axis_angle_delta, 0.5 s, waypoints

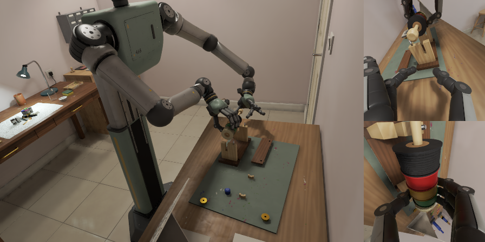R 469 50 150, 63 -31 -71, 74 -1 67, 47, tips 0 -32 144, 23 29 146, 0 33 147, -23 30 146. L 466 255 91, 15 -93 -32, -91 0 -42, 34, tips 0 27 145, 23 -100 132, 0 -25 146, -23 -101 131. Base. Camera 814 -811 762, -49 71 -51, 86 49 -15

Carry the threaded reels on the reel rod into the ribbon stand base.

right position: 0.0 0.1 -2.0; rotation: -0.86 0.04 -0.51 3.4; gripper: 3.3; thumb: 0.0 2.1 -0.5; index: 0.0 -0.9 -0.2; middle: 0.0 -1.6 -0.3; ring: 0.0 -1.0 -0.2
left position: 0.0 0.0 0.0; rotation: 0.82 -0.54 -0.20 0.1; gripper: 3.4; thumb: 0.0 0.1 0.0; index: 0.0 -0.4 -0.3; middle: 0.0 0.0 0.0; ring: 0.0 -0.2 -0.2
base: 0.0 0.0 0.0
